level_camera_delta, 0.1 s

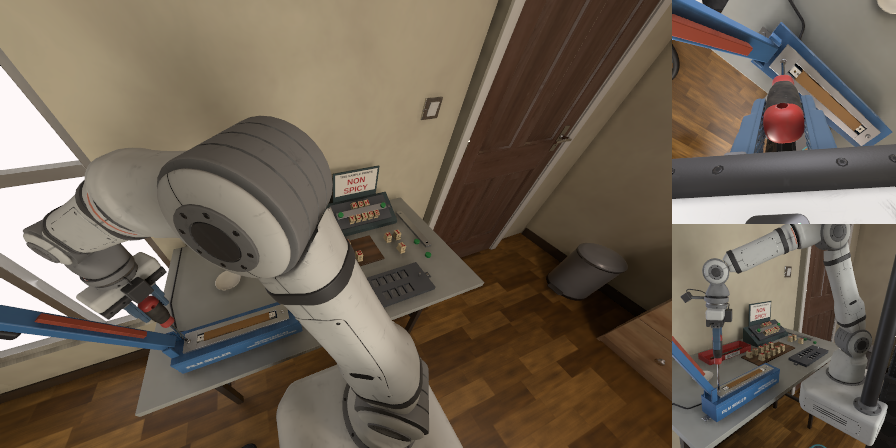R -395 460 235, -1 100 0, 41 1 91, 31. Base. Camera 724, 0 67 74, 100 0 0

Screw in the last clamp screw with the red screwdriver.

R500500500501439500469 B500500500
